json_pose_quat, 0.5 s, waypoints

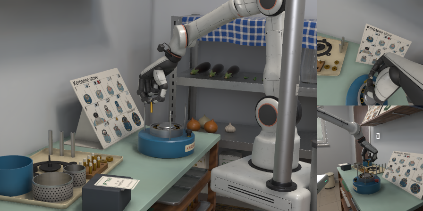R 578 57 190, -14 16 -98, 99 5 -13, 0, tips 25 53 154, 27 78 156, 9 64 89, -14 61 79, -31 59 72. Base. Camera -789 1433 607, 68 -70 -21, -72 -70 2
{"arm": {"position": [0.578, 0.057, 0.190], "rotation": [0.107, -0.690, -0.716, -0.009], "gripper": 0.000, "thumb": [0.025, 0.053, 0.154], "index": [0.027, 0.078, 0.156], "middle": [0.009, 0.064, 0.089], "ring": [-0.014, 0.061, 0.079], "little": [-0.031, 0.059, 0.072]}, "base": [0.000, 0.000, 0.000]}

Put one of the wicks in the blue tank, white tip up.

{"arm": {"position": [0.590, -0.033, 0.173], "rotation": [0.143, -0.661, -0.737, 0.001], "thumb": [0.026, 0.060, 0.151], "index": [0.028, 0.072, 0.153]}}
